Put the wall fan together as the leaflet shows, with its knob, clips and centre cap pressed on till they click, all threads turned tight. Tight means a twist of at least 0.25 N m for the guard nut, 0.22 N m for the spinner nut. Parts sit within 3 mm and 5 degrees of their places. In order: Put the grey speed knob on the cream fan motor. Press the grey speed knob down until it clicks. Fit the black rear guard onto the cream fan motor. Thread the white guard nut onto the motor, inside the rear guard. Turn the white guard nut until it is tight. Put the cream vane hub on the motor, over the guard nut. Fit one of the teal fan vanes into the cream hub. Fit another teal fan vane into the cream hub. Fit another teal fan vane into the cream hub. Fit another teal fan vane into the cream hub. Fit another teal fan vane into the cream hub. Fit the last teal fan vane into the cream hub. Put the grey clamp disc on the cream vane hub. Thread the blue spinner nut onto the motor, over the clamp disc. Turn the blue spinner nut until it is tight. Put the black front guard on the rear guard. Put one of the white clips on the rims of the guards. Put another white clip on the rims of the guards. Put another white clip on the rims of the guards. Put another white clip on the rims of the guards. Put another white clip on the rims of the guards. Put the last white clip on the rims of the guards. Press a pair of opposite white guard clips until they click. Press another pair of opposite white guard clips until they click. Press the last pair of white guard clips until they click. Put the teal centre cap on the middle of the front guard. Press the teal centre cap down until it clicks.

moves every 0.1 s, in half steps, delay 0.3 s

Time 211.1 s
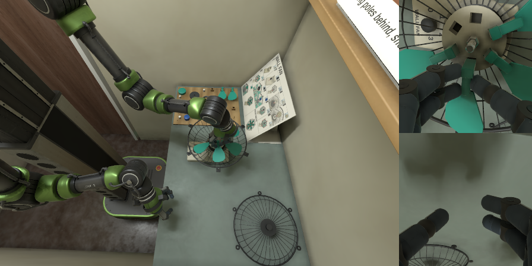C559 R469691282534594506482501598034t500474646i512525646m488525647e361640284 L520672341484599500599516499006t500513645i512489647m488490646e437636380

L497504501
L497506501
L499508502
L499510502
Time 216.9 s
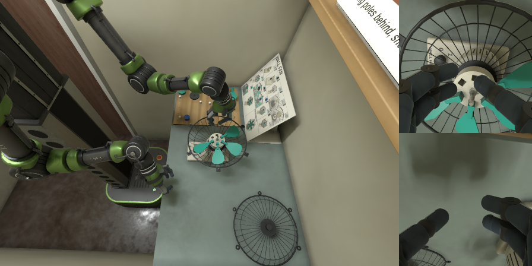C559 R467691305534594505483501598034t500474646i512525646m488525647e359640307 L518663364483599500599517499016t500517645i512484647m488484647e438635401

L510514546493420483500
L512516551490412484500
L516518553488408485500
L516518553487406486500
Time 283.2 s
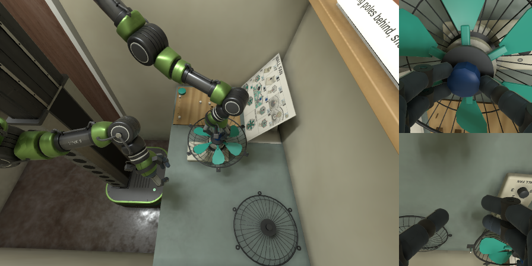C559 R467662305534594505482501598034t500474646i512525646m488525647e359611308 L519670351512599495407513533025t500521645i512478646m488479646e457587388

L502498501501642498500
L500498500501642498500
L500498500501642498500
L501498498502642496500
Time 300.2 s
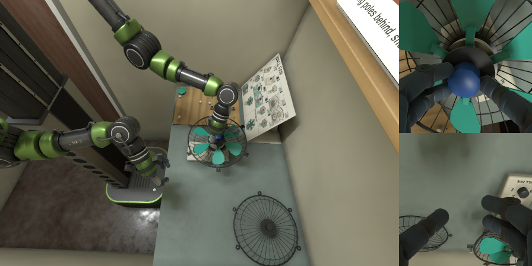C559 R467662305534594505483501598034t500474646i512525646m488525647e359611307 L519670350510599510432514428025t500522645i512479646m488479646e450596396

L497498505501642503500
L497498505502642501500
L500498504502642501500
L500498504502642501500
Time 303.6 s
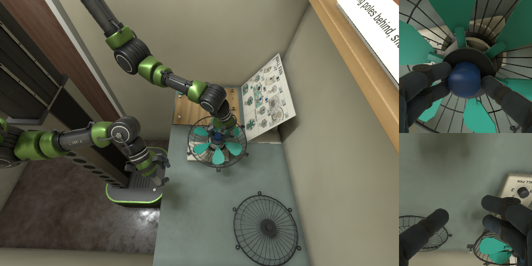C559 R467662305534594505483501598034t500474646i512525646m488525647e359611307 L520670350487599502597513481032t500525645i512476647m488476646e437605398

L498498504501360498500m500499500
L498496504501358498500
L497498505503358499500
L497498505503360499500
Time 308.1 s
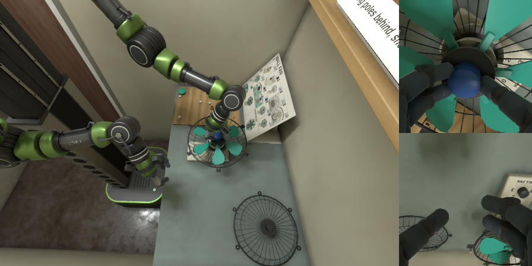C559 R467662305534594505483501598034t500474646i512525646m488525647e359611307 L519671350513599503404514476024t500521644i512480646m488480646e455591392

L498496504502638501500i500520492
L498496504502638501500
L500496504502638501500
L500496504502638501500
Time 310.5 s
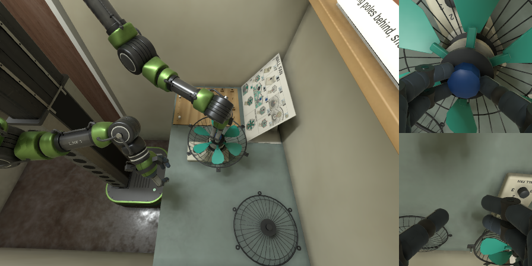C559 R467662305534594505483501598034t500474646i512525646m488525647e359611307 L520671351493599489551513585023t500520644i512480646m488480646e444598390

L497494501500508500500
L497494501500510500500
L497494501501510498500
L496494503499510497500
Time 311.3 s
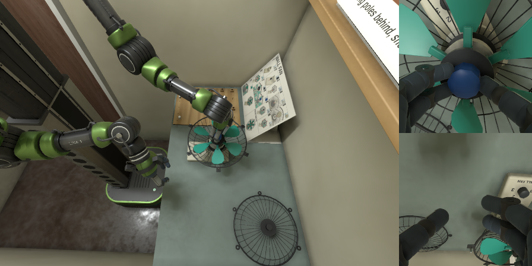C559 R467662305534594505482501598034t500474646i512525646m488525647e359611307 L520671351493599490559513580023t500521644i512480646m488480646e443599391

L497494501501510498500
L497494501501510498500
L497494501501508498500
L496494503500510500500
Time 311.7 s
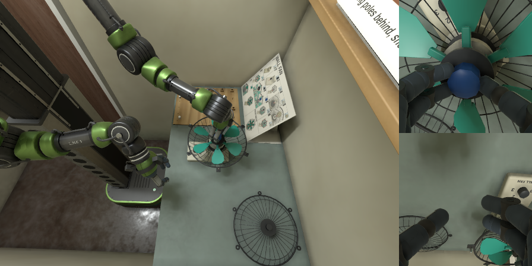C559 R467662305534594505483501598034t500474646i512525646m488525647e359611307 L520671351492599490563513577023t500520644i512480646m488480646e443599391

L496494503498510499500
L496494503498510499500
L497494501501508498500
L497494501501508498500
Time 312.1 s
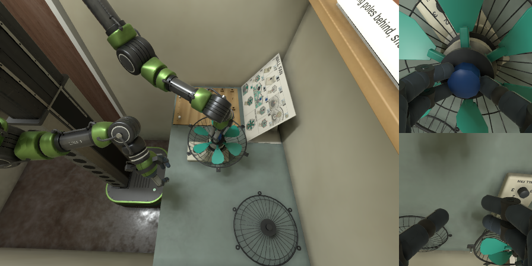C559 R467662305534594505483501598034t500474646i512525646m488525647e359611307 L520671351491599490566513574023t500521644i512480646m488480646e442600391

L496498503500498500500
hold
hold
hold
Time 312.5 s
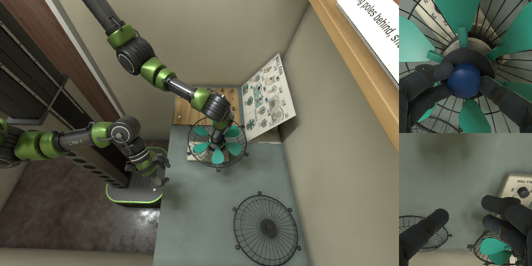C559 R467662305534594505483501598034t500474646i512525646m488525647e359611307 L520671351491599491568513572023t500521644i512480646m488480646e442600392

hold
L496496503501508498500
L496494503501516498500
L497494501501522498500
L497494501501524498500
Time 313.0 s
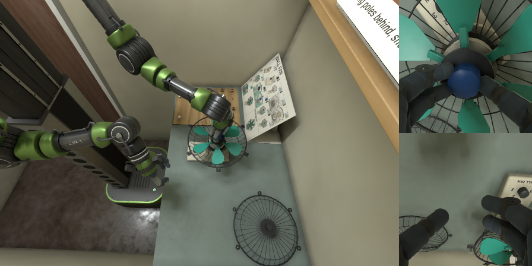C559 R467662305534594505483501598034t500474646i512525646m488525647e359611307 L520671351491599490567513573023t500520644i512480646m488480646e442600392

L497494501500526500500
L496494503500526500500
hold
hold
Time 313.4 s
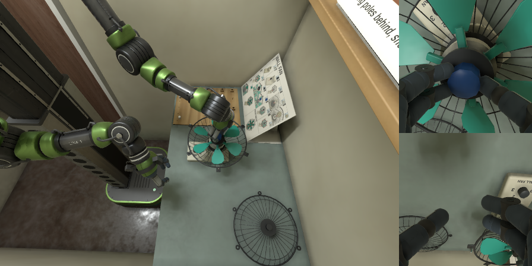C559 R467662305534594505483501598034t500474646i512525646m488525647e359611307 L520671351491599492574512566023t500521644i512480646m488480646e441601392

L496494503
hold
hold
R526490502499492502500t500499500i500501500m500501500 Lt500487495i500511496m500511496
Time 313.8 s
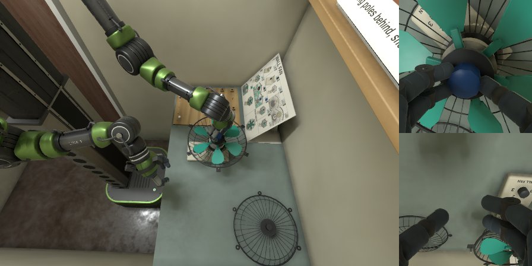C559 R467662305534594505483501598034t500474646i512525646m488525647e359611307 L520671351490599493580513559023t500521644i512480646m488481646e441601393

R559484503499482506500 L496492503t500499500i500501500m500501500
R596474502500470509500 Lt500501500i500499500m500499500
R620470503499464511500 L498488504t500502500i500497500m500497500
R633466503498460513500 L498468504t500502499i500496500m500496500
R638464503495458513500 L497444510499500497500t500503500i500495500m500495500
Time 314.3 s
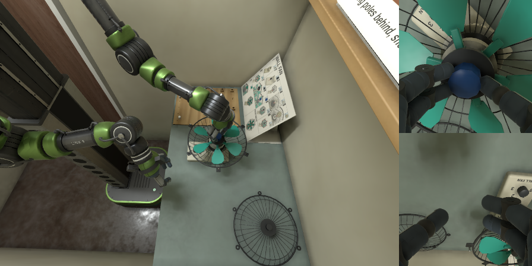C559 R472660305532595507477500597036t500473646i512525646m488526647e367614310 L520671350490599493580513559026t500523645i512479646m488480646e441601393

R640462502495458513500 L486436540498494495500t500504500i500496500m500495500
R639462501494458512500 L473438574498488490500i500497500
R639462504495458511500 L461454606497482487500
R639462504495458511500 L455464623497480485500
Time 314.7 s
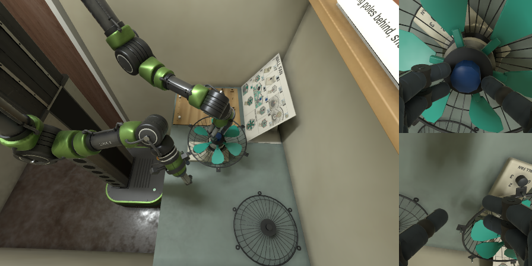C559 R493656306522597512456499590036t500473646i512526647m488526647e391618312 L520665351491599492580512558034t500526645i512475646m488475646e439603394

R639462504493458510500 L450474632497478483500t500500501
R639462504493458510500 L452478633497476483500t500500501i500499501
R639462504491458509500 L452480633499476484500
R639462504491458509500 L452478633499476484500
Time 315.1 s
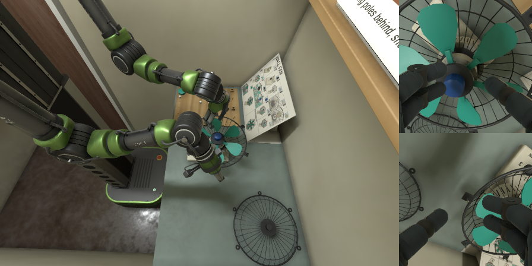C559 R516651306512598513437497577036t500473646i512526646m488526647e417615312 L515658367499600490575507565039t500529645i512473646m488472646e426612406

R638462503491458509500 L453478631502476483500
R638462503490458506500 L453478631502476483500
R635464504490460506500 L453478631502476483500
R631464504490462506500 L451480630502476483500
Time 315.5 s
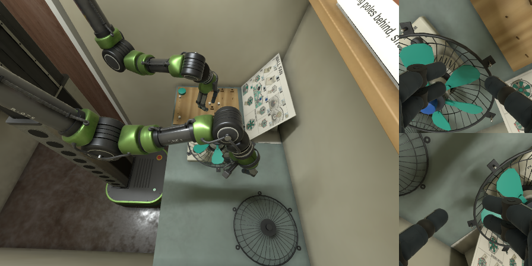C559 R538645306503599510421496561036t500473646i512526647m488526647e441605312 L508654388510599489566502575040t500529646i512472647m488472646e412616416

R613470504491466504500 L451480630503476481500
R590474504492472503500 L451478630503476481500
R555484503 L452478628505476482500
R526490502 L455478623504478484500
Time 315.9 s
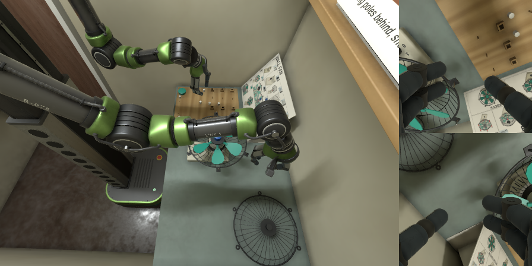C559 R560640307496600505409494542036t500473646i512526647m488526647e462588312 L501651409520598492556495583040t500529646i512472647m488472646e397618423

L460482603505480487500
L469486583504484488500
L478492552
hold
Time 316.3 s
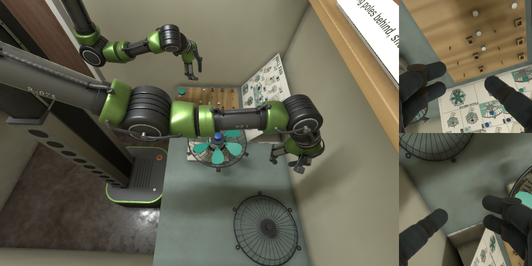C559 R570638307494600502406494533036t500473646i512526647m488526647e469580312 L495648430530595496544489589040t500529646i512472647m488472646e385617424

L495498509
hold
hold
hold
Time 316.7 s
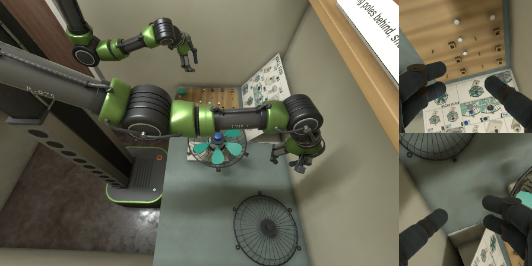C559 R570637307495600502406495533036t500473646i512526647m488526647e469580312 L491646438534594499539487591040t500529646i512472647m488472646e381617423

hold
hold
R495496502
hold
hold
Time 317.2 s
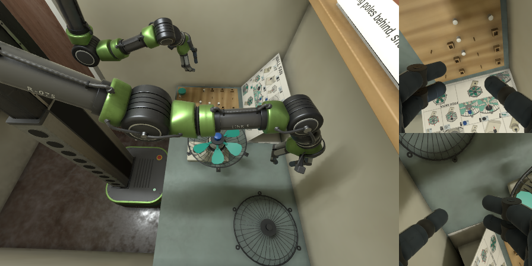C559 R570637307495600502406495533036t500473646i512526647m488526647e469580312 L492646438534594500539486591040t500529646i512472647m488472646e381617423

hold
B500499500
B500493500
B501480500
B502466500
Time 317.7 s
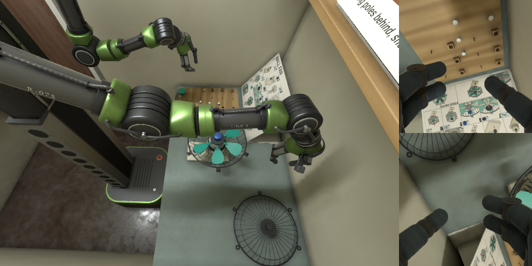C559 R570637307495600502406495533036t500473646i512526647m488526647e469580312 L492647438534594500539486591040t500529646i512472647m488472646e381617423

L497494487503500499500 B503455500
L499494484 B503447500
B503443501
B503443501
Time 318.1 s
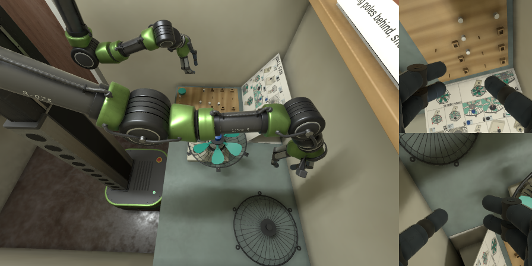C559 R570637299495600501406495533036t500473646i512526647m488526647e469580299 L492647430534594499538487591040t500529646i512472647m488472646e382617410

B502448500
B502457500
B502469500
B501482500
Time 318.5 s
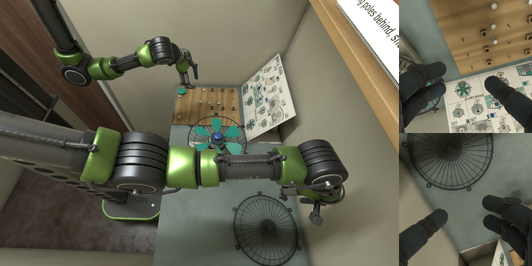C559 R571637272495600502406495533036t500473646i512526647m488526647e470580275 L492646403534594500538486591040t500529646i512472647m488472646e382616386

hold
hold
hold
hold
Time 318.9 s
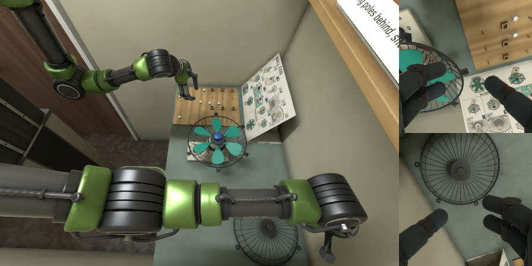C559 R571638261495600502406495533036t500473646i512526647m488526647e470580267 L492646391534594501538486591040t500529646i512472647m488472646e382616377

hold
hold
hold
hold
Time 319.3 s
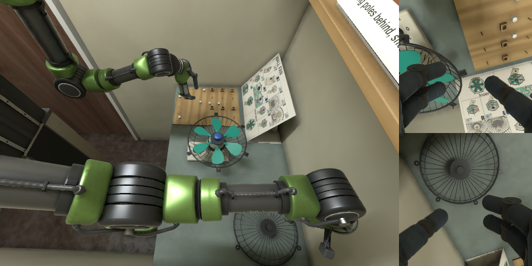C559 R571637263495600501406495533036t500473646i512526647m488526647e470580267 L492647394534594500538486591040t500529646i512472647m488472646e382616377

hold
hold
R496500503 L497502501
R496506498e504504500 L498508499e504510500
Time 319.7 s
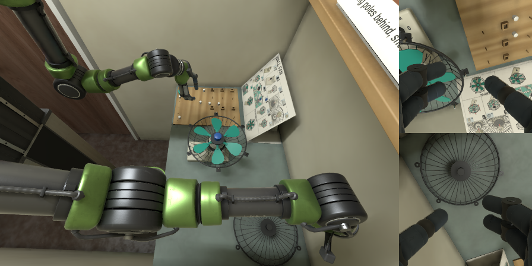C559 R571637261495600502406495533036t500473646i512526647m488526647e470580267 L493646392534594500538486591040t500529646i512472647m488472646e382616377

R496518498e504514500 L498518499e504520500
R496530498e504528500 L498530499e504534500
R498542499e504540500 L498542499e504544500
R497554501e504548500 L497556501e502552501
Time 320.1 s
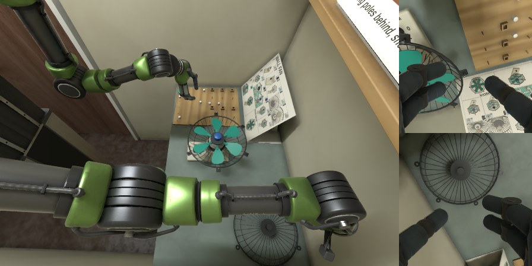C559 R571638262495600502406495533036t500473646i512526647m488526647e470581267 L492647393534594500538486591040t500529646i512472647m488472646e382618377

R497566501e504550500 L497566501e500556500
R497564501e504552500 L497564501e500556500
R496560500e504552500 L498560499e503556499
R496554498e503552499 L498556499e504556500
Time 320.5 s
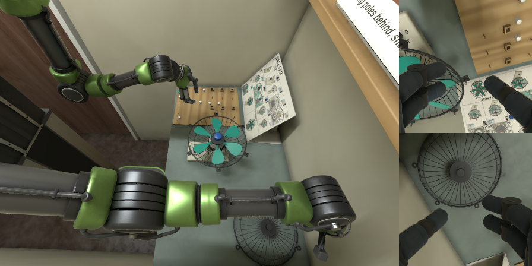C559 R571645262495600502406495533036t500473646i512526647m488526647e470589267 L492655393534594500538486591040t500529646i512472647m488472646e382625377

R496554498e503552499 L498556499e504556500
R498552499e504550500 L498552499e504556500
R497554501e504550500 L497554501e504556500
R497552501e504550500 L497552501e504556500
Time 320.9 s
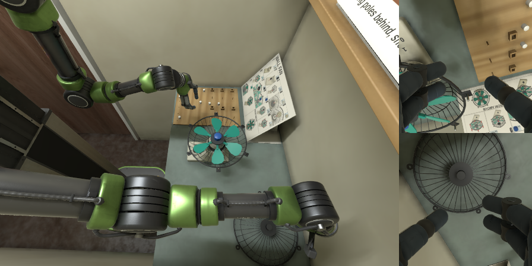C559 R571655262495600502406495533036t500473646i512526647m488526647e470598267 L493665393534594500538486591040t500529646i512472647m488472646e382634377

R497552501e503552499 L497552501e504556500
R497552501e503552499 L498554499e504556500
R498554499e503552499 L498556499e503556499
R498552499e503552499 L498554499e504556500
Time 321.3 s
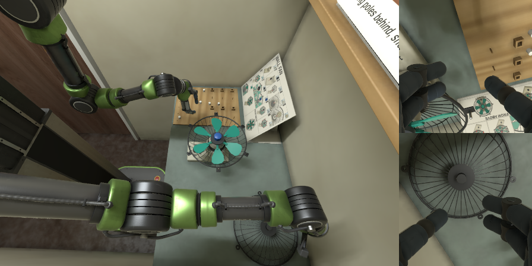C559 R571664262495600502406495533036t500473646i512526647m488526647e470606267 L492674393534594500538486591040t500529646i512472647m488472646e382643377

R498552499e503552499 L498552499e504558500
R497554501e503554499 L497554501e503558499
R496558500e503554499 L497558501e503558499
R496554500e503554499 L497556501e503558499
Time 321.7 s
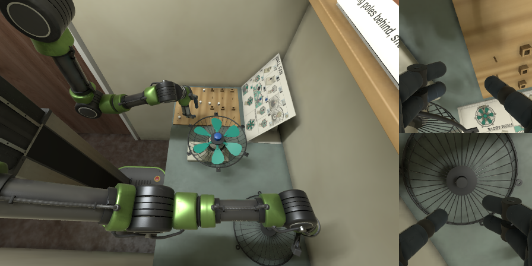C559 R571673262495600502406495533036t500473646i512526647m488526647e470615267 L492682393534594500538486591040t500529646i512472647m488472646e382652377

R496554500e503552499 L498556499e504558500
R498554499e503552499 L498554499e504556500
R498554499e504552500 L498554499e504556500
R498548499e503552499 L498548499e504558500
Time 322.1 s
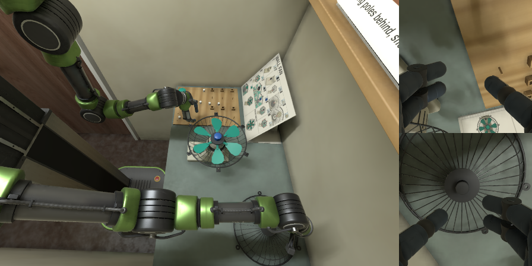C559 R571682262495600502406495533036t500473646i512526647m488526647e470625267 L492692393534594500538486591040t500529646i512472647m488472646e382661377

R497538501e503550499 L498538499e507556499
R497526501e502536501 L498526499e507540499
hold
hold
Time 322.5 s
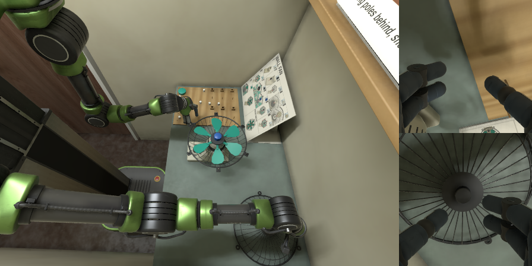C559 R571691262495600502406495533036t500473646i512526647m488526647e470633267 L492700393534594500538486591040t500529646i512472647m488472646e382670377

L497502501
hold
hold
R499520497
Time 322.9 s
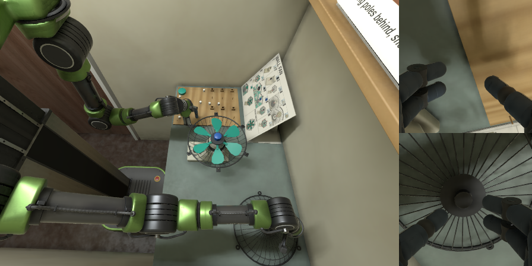C559 R571693262495600502406495533036t500473646i512526647m488526647e470636267 L492702393534594500538486591040t500529646i512472647m488472646e382673377

R502542496
R500552496
R499548497
R498532499
hold
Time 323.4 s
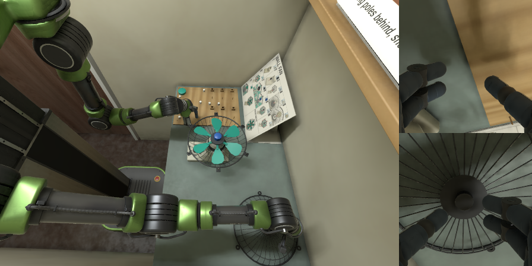C559 R571697261495600502406495533036t500473646i512526647m488526647e471635266 L492703393534594500538486591040t500529646i512472647m488472646e382673377

hold
hold
hold
Rt500504500i500496500m500495500
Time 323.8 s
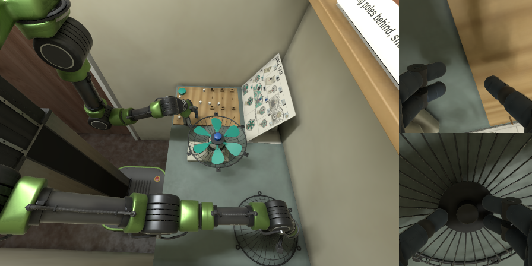C559 R571702261495600502406495533036t500473645i512526647m488526647e471634266 L492703393534594500538486591040t500529646i512472647m488472646e382673377

Rt500505500i500495500
Ri500495500m500495500
Rt500505500i500495500m500495500
Rt500505500i500495500m500495500
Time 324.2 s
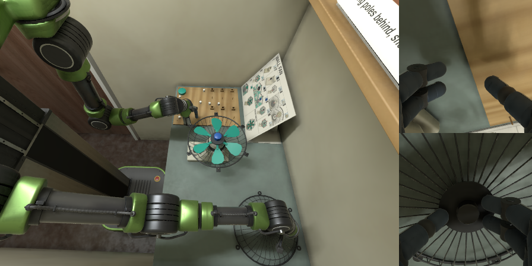C559 R571702261495600502406495533030t500476645i512523647m488523647e471634266 L492703393534594500538486591040t500529646i512472647m488472646e382673377

Ri500495500m500495500
Rt500504500i500495500m500494500
Rt500504500i500501500m500499500
Rt500504500
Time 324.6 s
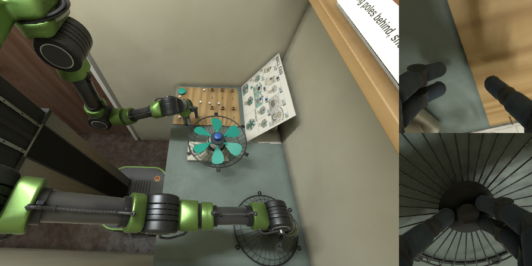C559 R571702261495600502406495533020t500481645i512518647m488518647e471634266 L492703393534594500538486591040t500529646i512472647m488472646e382673377

Rt500506497i500493497m500493497
Rt500513494i500485495m500486495
Rt500519491i500481493m500481492
R496496498
R496478498i500484494
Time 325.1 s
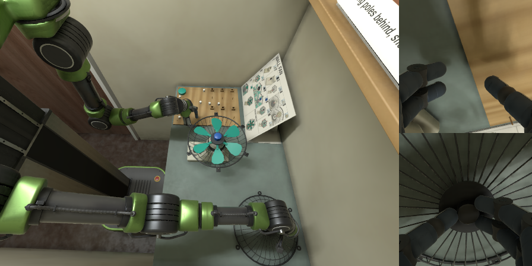C559 R571702261495600502406495533015t500484644i512516646m488515647e471634266 L492703393534594500538486591040t500529646i512472647m488472646e382673377

R496460498m500484494
R498458499
R497468501
hold
hold
